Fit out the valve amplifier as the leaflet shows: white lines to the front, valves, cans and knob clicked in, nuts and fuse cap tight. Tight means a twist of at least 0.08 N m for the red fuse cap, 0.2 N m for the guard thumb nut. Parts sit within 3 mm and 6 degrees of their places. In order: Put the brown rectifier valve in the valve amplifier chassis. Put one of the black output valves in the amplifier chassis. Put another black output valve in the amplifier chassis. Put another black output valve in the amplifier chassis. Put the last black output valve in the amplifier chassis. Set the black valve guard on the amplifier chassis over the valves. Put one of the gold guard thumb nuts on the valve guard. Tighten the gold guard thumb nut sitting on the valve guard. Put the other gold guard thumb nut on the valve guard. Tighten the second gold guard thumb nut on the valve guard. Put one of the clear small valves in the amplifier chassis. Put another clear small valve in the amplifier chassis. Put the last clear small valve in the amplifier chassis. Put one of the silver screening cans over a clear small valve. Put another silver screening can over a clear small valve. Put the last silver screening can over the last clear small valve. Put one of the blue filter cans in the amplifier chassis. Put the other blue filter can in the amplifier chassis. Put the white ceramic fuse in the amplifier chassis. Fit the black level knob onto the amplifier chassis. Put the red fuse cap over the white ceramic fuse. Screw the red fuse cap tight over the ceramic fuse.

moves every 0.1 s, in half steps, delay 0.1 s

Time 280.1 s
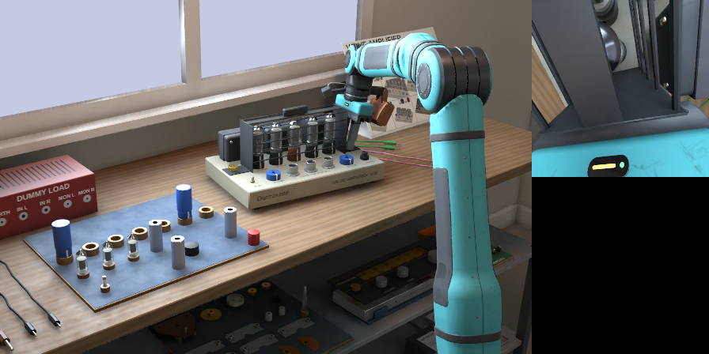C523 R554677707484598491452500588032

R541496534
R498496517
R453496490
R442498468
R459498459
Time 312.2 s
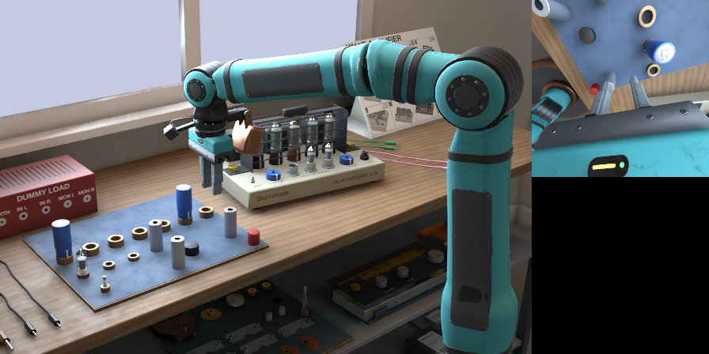C523 R470664605500600501444500583033

R397512410499496502500
R396512411499496502500
R396512412499496502500
R394512415499496502500
R392514417500496500500
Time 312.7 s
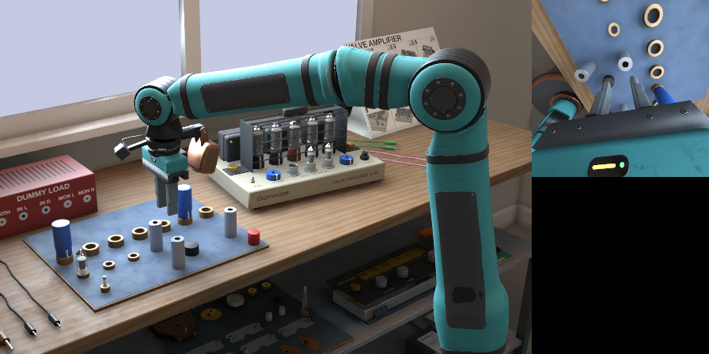C523 R448667586500600501442500581033

R391514418500496500500
R391512419499496502500
R393512423499496502500
R397512427499496502500
R412510440
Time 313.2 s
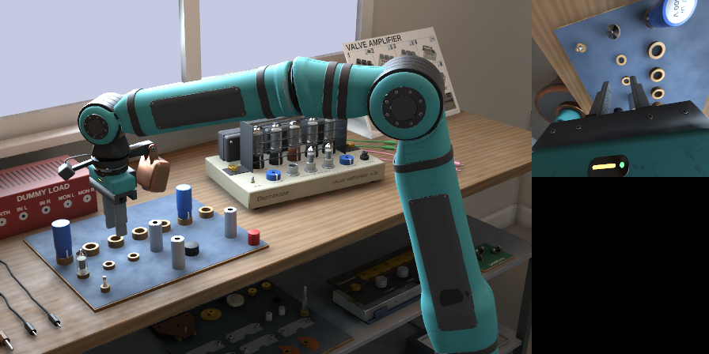C523 R427670570501600501439500580033

R432506455499498502500
R460502474
R481500488
hold
R501496498
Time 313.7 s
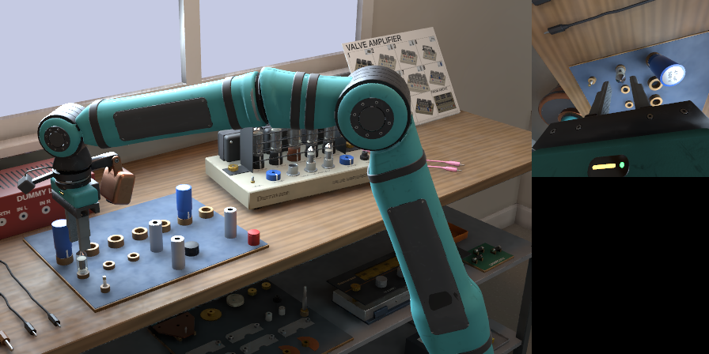C523 R411672559500600501438500579033

hold
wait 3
R506496502
hold
hold
hold
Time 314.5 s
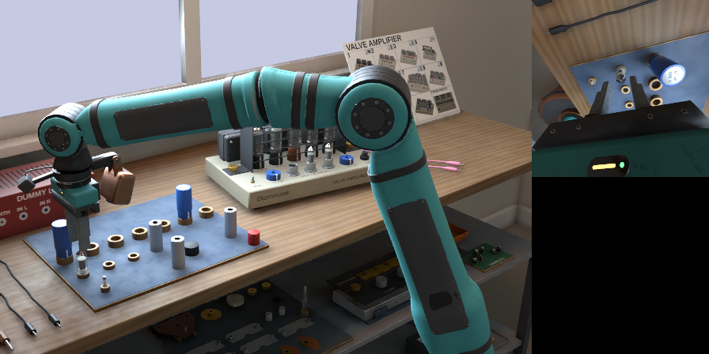C523 R411672559500600500438500579033

hold
R502514501
R503530502500498500500
R503540502
R502538501
R502524501
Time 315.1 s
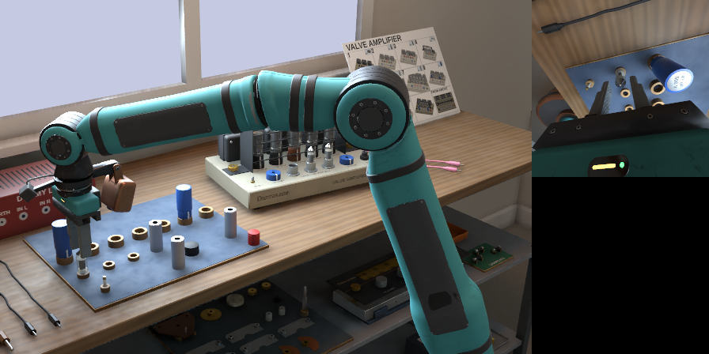C523 R411677560500600500437500578033

hold
hold
R503498500
hold
hold
R503498500500500500467
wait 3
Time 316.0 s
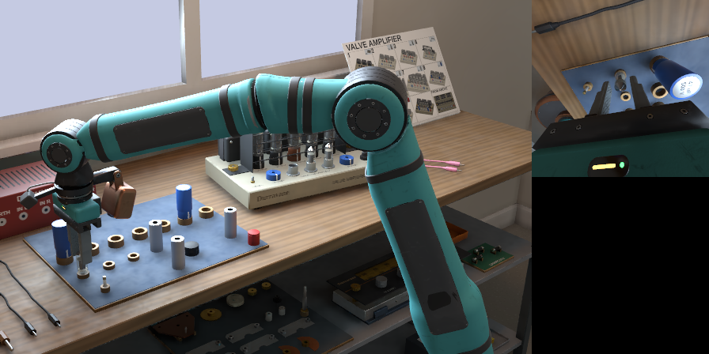C523 R411680560500600500437500578033

hold
hold
R502496501
hold
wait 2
R503472500
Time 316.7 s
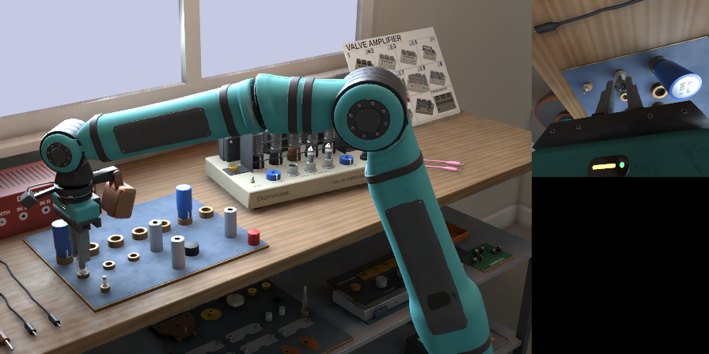C523 R411680560500600500437500578019

R504446501
R512416510499502502500
R525406523
R549410547
R573426568500502500500
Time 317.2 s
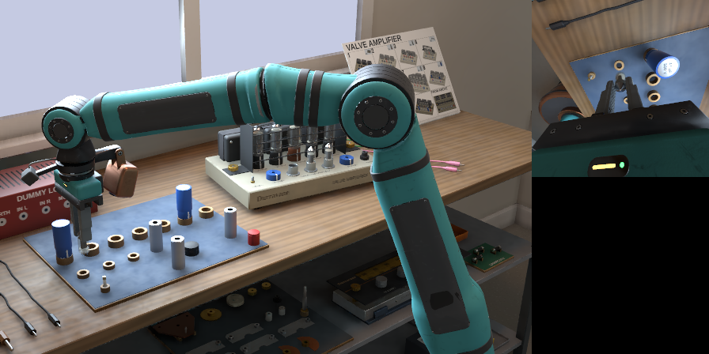C523 R412669561500600500438500578019

R590450586500504500500
R600466593
R602482597501504498500
R603488599501504498500
R603494599501506498500
